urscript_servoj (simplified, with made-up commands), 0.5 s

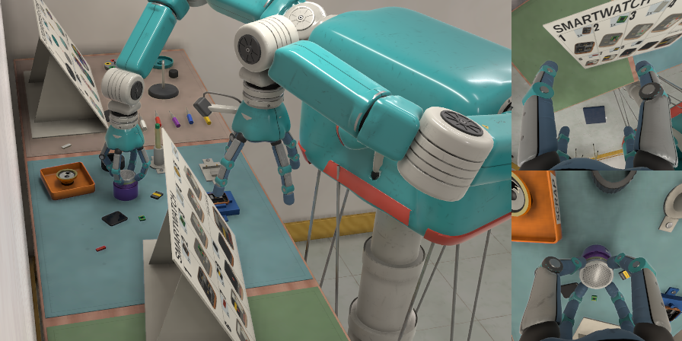R joints 53 96 -88 108 89 -51 -103, 330 -516 55, 0 0 -100, -60 80 0, 42, tips 0 -28 122, 28 0 122, 0 27 122, -28 0 122. L joints 100 34 -63 91 -75 102 -10, 416 48 364, 0 0 -100, 0 -100 0, 126, tips 0 73 123, 73 0 123, 0 -73 123, -73 0 123. Torso joints 529. Base. Camera 1090 857 991, -55 -66 -51, -79 61 5
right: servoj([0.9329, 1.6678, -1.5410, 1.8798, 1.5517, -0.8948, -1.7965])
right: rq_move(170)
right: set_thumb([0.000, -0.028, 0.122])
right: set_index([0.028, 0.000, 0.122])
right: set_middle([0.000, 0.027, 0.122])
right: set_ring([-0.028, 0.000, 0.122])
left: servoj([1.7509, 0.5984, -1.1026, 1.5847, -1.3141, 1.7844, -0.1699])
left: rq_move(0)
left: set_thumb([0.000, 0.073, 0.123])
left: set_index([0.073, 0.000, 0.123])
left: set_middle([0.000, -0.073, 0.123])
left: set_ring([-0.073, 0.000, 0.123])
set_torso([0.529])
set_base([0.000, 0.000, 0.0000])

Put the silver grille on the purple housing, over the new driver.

right: servoj([0.9346, 1.6718, -1.5394, 1.8805, 1.5554, -0.8998, -1.8090])
right: rq_move(159)
right: set_thumb([0.000, -0.032, 0.123])
right: set_index([0.031, 0.000, 0.122])
right: set_middle([0.000, 0.031, 0.122])
right: set_ring([-0.030, 0.000, 0.123])
